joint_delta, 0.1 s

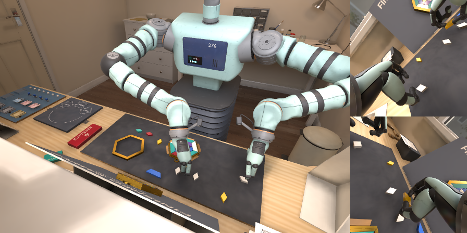R joints 91 26 -89 92 57 -65 91, 525 85 41, 4 2 -100, 85 52 4, 5, tips 15 25 90, 15 50 92, 6 36 55. L joints 52 83 -64 133 48 -73 104, 458 274 55, 4 0 -100, -100 -3 -4, 16, tips 14 -20 91, 14 -59 92, 5 -37 62. Torso joints 171. Base. Camera 891 210 543, -74 -33 -59, -41 91 1

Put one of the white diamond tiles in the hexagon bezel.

R498564486632479528453495t500505498i501495498m500500498 L500501500500500500500501t500500500i500500500m500500500 B500500500
